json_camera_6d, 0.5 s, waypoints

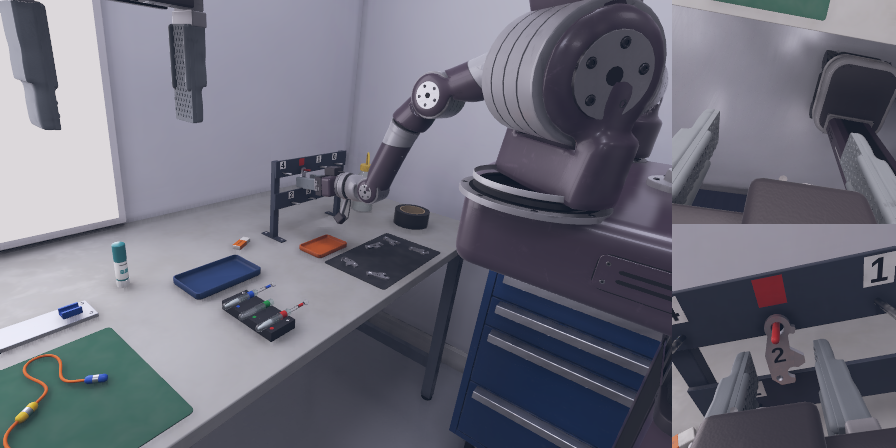R -81 -121 1117, -77 -16 61, 63 -23 74, 45. L -159 -88 300, -8 93 37, 65 -23 73, 94. Base. Camera 465, 8 -93 -37
{"right": {"position": [-0.081, -0.121, 1.117], "rotation": [-0.018, -0.961, -0.277, 0.634, -0.225, 0.740], "gripper": 0.045}, "left": {"position": [-0.159, -0.088, 0.300], "rotation": [-0.758, -0.295, 0.582, 0.648, -0.230, 0.726], "gripper": 0.094}, "base": [0.000, 0.000, 0.000]}

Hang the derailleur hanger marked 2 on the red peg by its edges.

{"right": {"position": [-0.074, -0.121, 1.112], "rotation": [-0.018, -0.961, -0.277, 0.634, -0.225, 0.740], "gripper": 0.050}, "left": {"position": [-0.159, -0.088, 0.300], "rotation": [-0.758, -0.296, 0.582, 0.648, -0.230, 0.727], "gripper": 0.094}, "base": [0.000, 0.000, 0.000]}
